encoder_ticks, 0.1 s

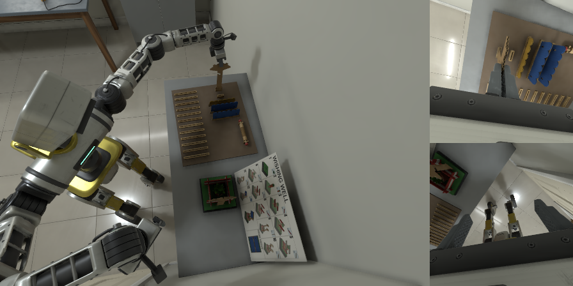R joints 132 28 -107 80 -55 101 -125, 450 -143 449, 0 0 -100, -10 -100 0, 110. L joints 88 93 -84 51 91 -83 -5, 291 741 226, 17 6 -98, 60 -80 5, 3. Torso joints 461. Base. Camera 584 -62 1123, -13 38 -92, 91 42 4
3549,2369,834,2959,1420,3197,628,110,3048,3104,1092,2629,3087,1099,1996,3,461,0,0,2048

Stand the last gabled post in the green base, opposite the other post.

3550,2371,834,2960,1420,3197,628,110,3064,3102,1122,2627,3058,1064,1998,0,461,0,0,2048
